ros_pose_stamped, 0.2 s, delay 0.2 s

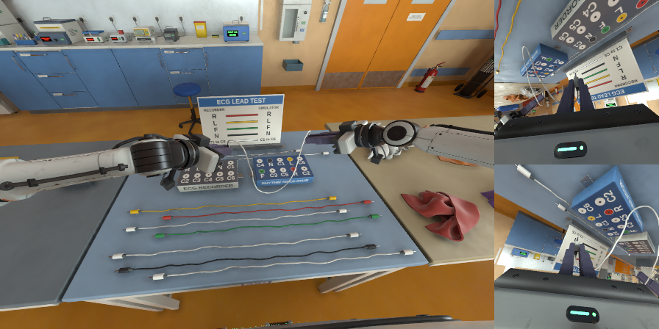R 631 -280 161, 69 48 -54, -62 78 -9, 11. L 566 32 183, 69 -47 -55, 60 79 9, 11. Base. Head -4 46. Camera 151 -6 536, 70 -5 -72, -7 -100 0
right_pose: {position: {x: 0.6314, y: -0.2797, z: 0.1607}, orientation: {x: -0.307, y: 0.823, z: 0.120, w: 0.462}}
right_gripper: {position: 0.0115}
left_pose: {position: {x: 0.5662, y: 0.0320, z: 0.1829}, orientation: {x: 0.299, y: 0.828, z: -0.115, w: 0.461}}
left_gripper: {position: 0.0112}
base: {forward: 0.0000, left: 0.0000, turn_left: 0.000}
head: {pan: -0.074, tilt: 0.799}

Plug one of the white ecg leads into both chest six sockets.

right_pose: {position: {x: 0.6373, y: -0.2794, z: 0.1354}, orientation: {x: -0.303, y: 0.840, z: 0.136, w: 0.429}}
right_gripper: {position: 0.0000}
left_pose: {position: {x: 0.5741, y: 0.0328, z: 0.1440}, orientation: {x: 0.295, y: 0.846, z: -0.126, w: 0.426}}
left_gripper: {position: 0.0003}
